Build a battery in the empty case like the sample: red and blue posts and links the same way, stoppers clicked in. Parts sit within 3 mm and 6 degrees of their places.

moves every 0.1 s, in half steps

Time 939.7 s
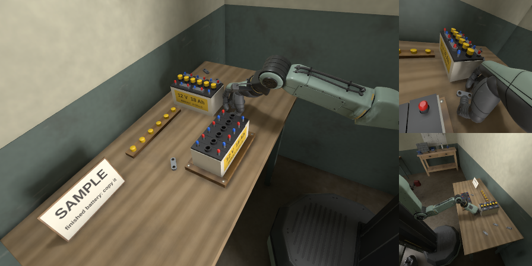C544 R511633408472596492475501597013t522534629i524579630m508552589r487548580e615589346

R500516500502500500500
R500508500
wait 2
Rt500502500i500498500
Rt500505500i500495500
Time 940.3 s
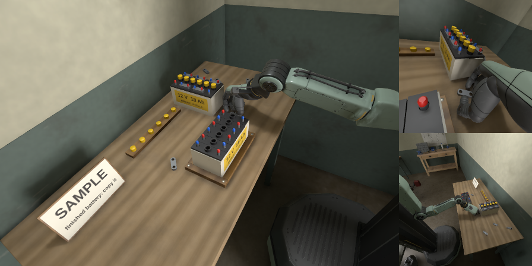C544 R511634408472596493475500597011t522535629i524578630m508552589r487548580e616589346

hold
Ri500495500
Ri501495500
Rt500501500i501495500
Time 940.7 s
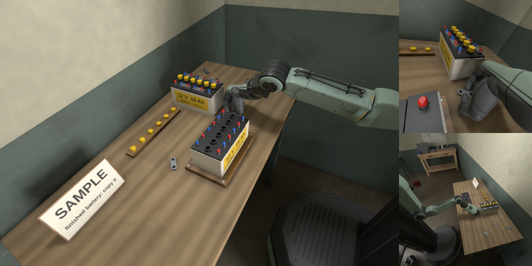C544 R511634408472596493475500597004t522539629i524573631m508552589r487548580e616589346

Rt500502500i501495500
Rt500503500i500495500
Rt500499500i500499500
Rt500502498i500498498m500500499r500500499
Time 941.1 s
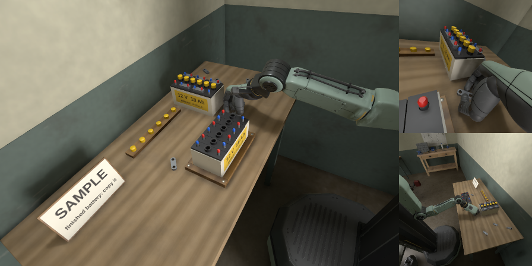C544 R511634408472596493475500597002t522539630i524569632m508552589r487548580e616589346

Rt501504497i501496497m500500496r500500496
Rt501506497i501495497
R500496500m500500496r500500496
R500480500t500507497i501494497m500500496r500500497
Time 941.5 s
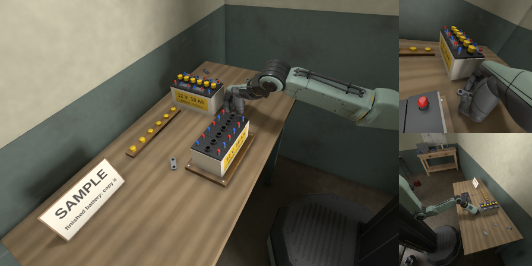C544 R511634408472596493475500597002t522539629i525569631m508553585r487548575e616589346

R501456496m500500496r500500497
R506428483m500500496r500500497
R512406464m500500496r500501497
R517400440498498500500
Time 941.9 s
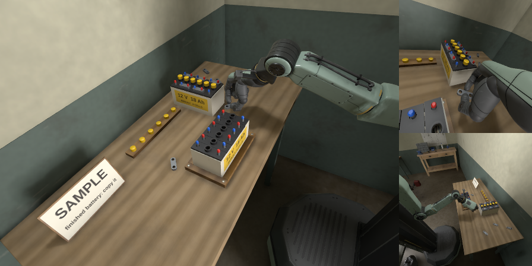C544 R513617403472596493476499597002t522539629i524569631m508553579r487549571e616589346

R518404420498496500500m500500497r500501497
R513412405498492498500
R498424397497484497500m500501498r500501498
R468442395496472499500
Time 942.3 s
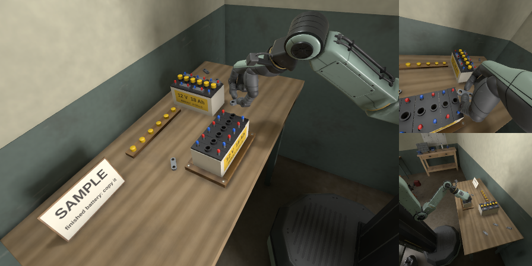C544 R514599382473596490467500594003t522539629i524569631m508553576r487550569e617589347

R439460398496462499500m500501499r500502499
R414482409496450499500
R398504422496442499500
R403528438498444500500
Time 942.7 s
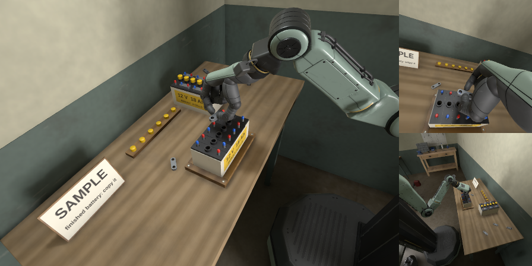C544 R495597363480596480435502576003t522539629i524569631m508554576r487552568e605589348

R419542451498450502500
R449544470498466502500
R476536489498484502500
R493520496500494502500
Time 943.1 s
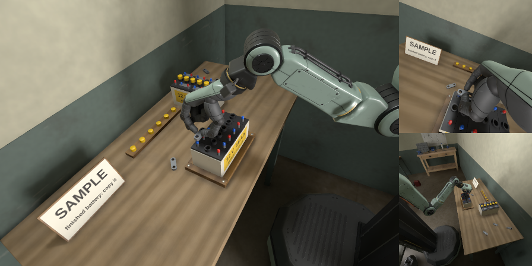C544 R486605357485596475420503561003t522539629i524569631m508554576r487552568e599588349

R498508500
hold
hold
hold
hold
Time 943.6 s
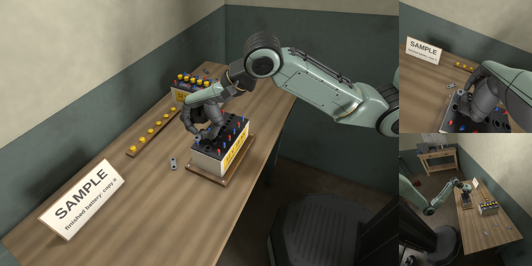C544 R486606357484596476420502560003t522539629i524569631m508554576r487552568e600588349

R502504502498504502500
R502508502498506502500
R500508500
R500506500500502500500
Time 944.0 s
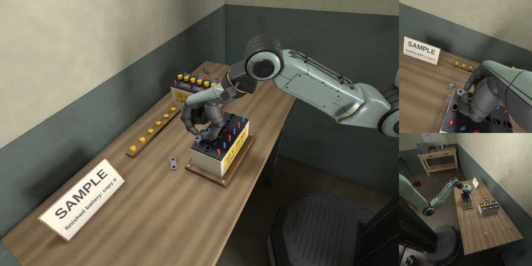C544 R486607357483595475422502562003t522539629i524569631m508554576r487552568e601588349

R500508500500502500500
R500510500
R500510500
R500510500
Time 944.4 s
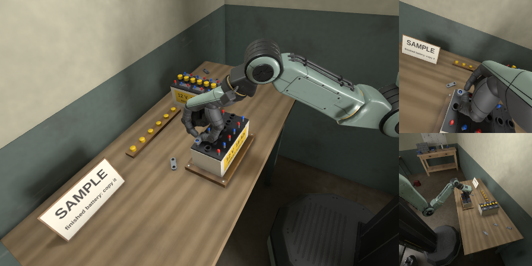C544 R486609357483595475422502563003t522539629i524569631m508554576r487552568e602588349

R500512500500498500500
R500512500
R500510500
R500508500
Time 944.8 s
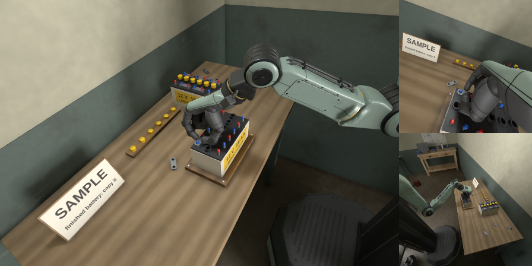C544 R486612357483595475422502562003t522539629i524569631m508554576r487552568e602588349

hold
hold
R500502500498500500500t500504499i500496499
R500502500498500502500t500501500i500499500
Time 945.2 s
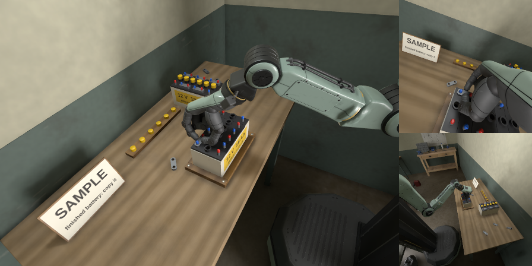C544 R486612357483595475422502562003t522539629i524569631m508554576r487552568e602588349

Rt500499500i500501500
R502502500
Rt500498500i500502500
Rt500498500i500502500
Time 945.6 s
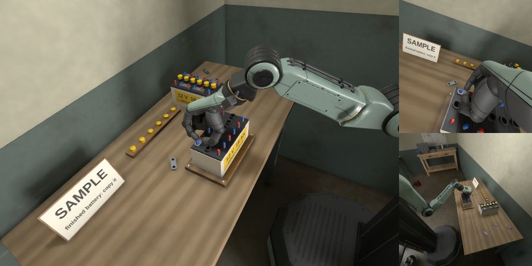C544 R486612357482595474422502562005t522538629i524570631m508554576r487552568e603588349

Rt500496500i499504500
Ri500503500
R500496500t500498500i500501500
R498484500500498500500t500496500i499505500m500499503r500499503
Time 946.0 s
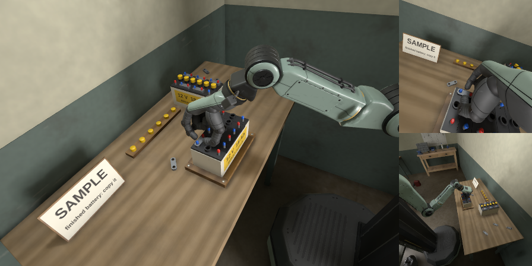C544 R486612357482595474422502562010t522535629i524574631m508554576r487552568e603588349

R494472499500492500500t500496500i499506500m500498508r500499506
R484470498500476500500t500498500m500498509r500499506
R474474498500460500500m500500507r500499506
R463480500500446500500i500501500m500501506r500498505
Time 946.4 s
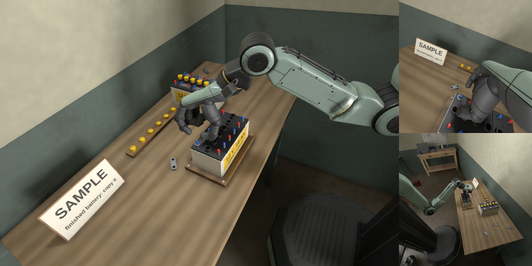C544 R483606357487595472412502548014t522532629i523579631m508552585r487550575e597588350

R455482498502436500500r500498505
R454486496502432500500r500499503
R454494496500432502500m500500501
R454508496500432502500
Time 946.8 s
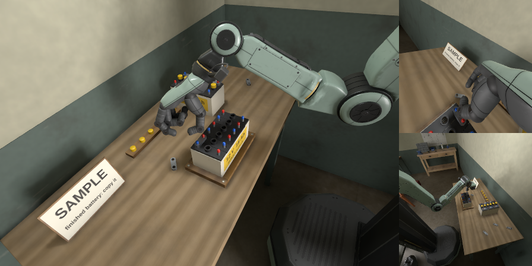C544 R474604356501595470400501500015t522532629i523580631m508553589r487548579e580583357

R454520494500434502500
R460534495500442502500
R468546495500450502500
R475560494500458502500
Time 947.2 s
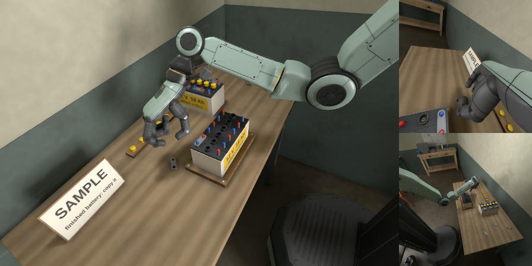C544 R466611355514595473410501456015t522532629i523580631m508553589r487548580e563575363

R480576498500470502500
R486578499500482502500
R494560499502492500500
R500536498502498500500
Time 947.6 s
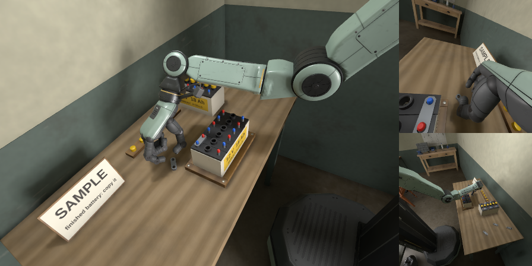C544 R463626355518595476419500442015t522532629i523580631m508553589r487548580e556570365

R502514498
hold
hold
hold
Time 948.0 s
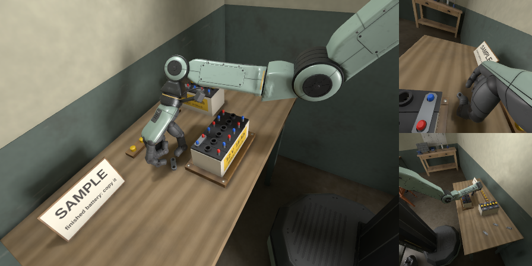C544 R463628354517595476419500442015t522532629i523580631m508553589r487548580e557571365

hold
R498508500
R498518502
R498524502
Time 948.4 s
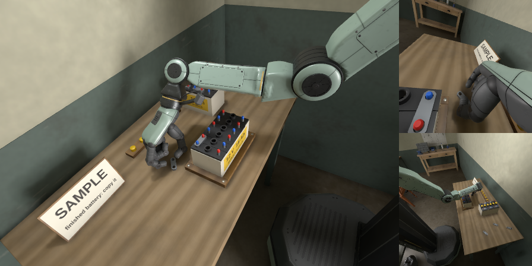C544 R463630355517595476419500442015t522532629i523580631m508553589r487548580e556570365

R498526502
R498522500
R500516500
hold
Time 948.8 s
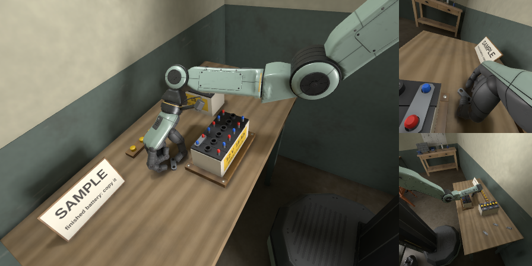C544 R462634355518595476419500442015t522532629i523580631m508553589r487548580e555570365

hold
hold
Rt500504500i500496500
Rt500505500i500495500
Ri501495500
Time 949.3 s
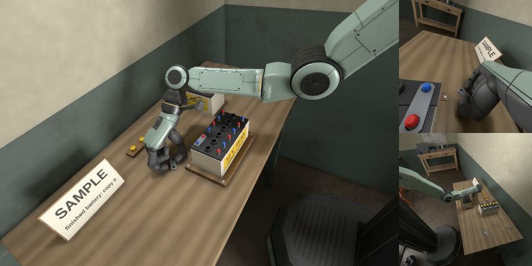C544 R462634355517595476419500442011t522535629i523577631m508553589r487548580e556570365

Ri501494500
Rt500502500i501495500
Rt500502500i500495500
Rt500503500i500494500
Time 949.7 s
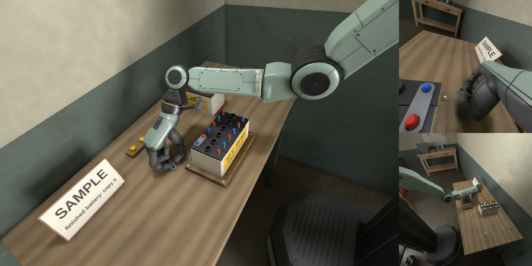C544 R462634355517595476419500442005t522538629i524571631m508553589r487548580e556570365

Rt500503500
Rt500500499i500499499
Rt501502497i501497497m500500498r500500498
Rt501504497i501496497m500500496r500500496
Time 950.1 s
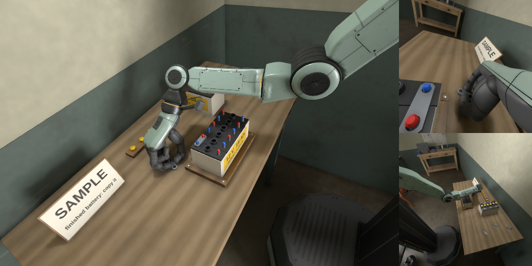C544 R462634355517595476419500442003t522538629i524569631m508553589r487548579e556570365

hold
R500488500t501507498i501494498m500500496r500500496
R500468500m500500496r500500497
R504442499502504502500m500500496r500500497
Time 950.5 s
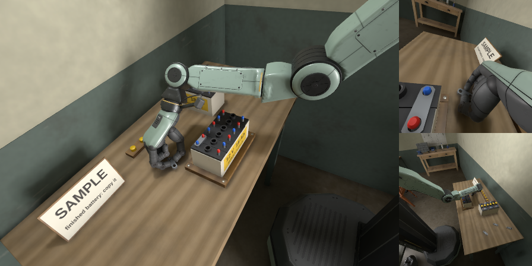C544 R462631355517596476419500442003t522538629i525568631m508553583r487548574e556570365

R510418500500508500500m500500496r500501497
R518408500500512500500
R527420500500520500500m500500496r500501497
R537436500498526500500
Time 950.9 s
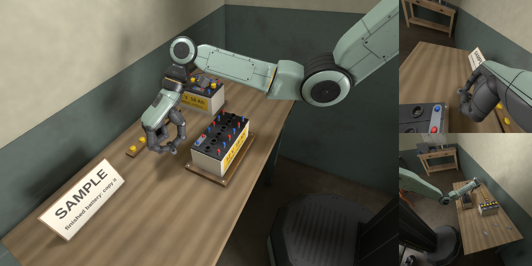C544 R466614355513596475413499451003t522539629i525568631m508553579r487549571e563575363

R539442500498528498500m500501497r500501497
R545450500498534498500
R555466500500542500500
R564476500500548500500r499501499
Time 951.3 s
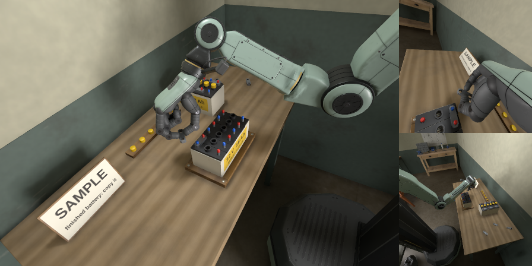C544 R476603355506596472403499475003t522539629i525568631m508554576r487550568e577582359

R570484499498552500500
R576498498498558500500
R580510497500562498500
R580518497500560498500
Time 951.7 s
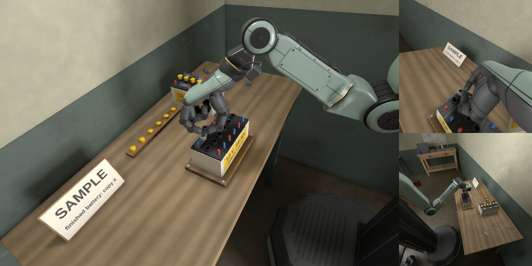C544 R489601354495596471401499512003t522539629i525568631m508554576r486551567e600588351

R574522498500556500500
R555520500502544500500
R534516501502528500500
R514510501
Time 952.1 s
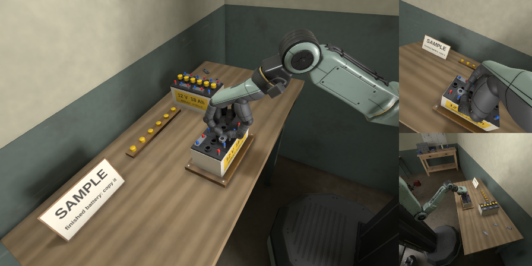C544 R503605354484596476413498549003t522539629i525568631m508554576r486551567e618589347

hold
R500500500
hold
hold
